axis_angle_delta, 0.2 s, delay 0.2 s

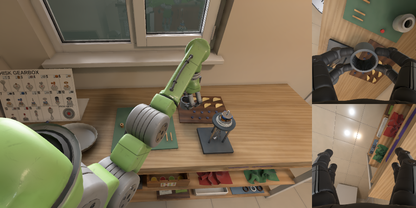R 473 -426 185, 0 0 -100, 64 77 0, 126, tips 18 -74 147, 18 74 147, -18 74 147, -18 -74 147. L 604 144 211, 0 0 -100, 59 81 0, 38, tips 19 27 131, 18 -27 130, -18 -27 130, -18 27 130. Base. Head 28 46. Camera 105 37 708, 61 33 -72, 47 -88 0

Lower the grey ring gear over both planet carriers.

right position: 0.0 0.0 0.0; rotation: 0.80 0.59 0.10 0.1
left position: 0.4 -8.9 4.9; rotation: -0.02 0.00 -1.00 5.2; gripper: 2.3; thumb: 0.0 -0.6 -0.3; index: 0.0 1.1 -0.5; middle: 0.0 1.1 -0.5; ring: 0.0 -1.1 -0.4
base: 0.0 0.0 0.0
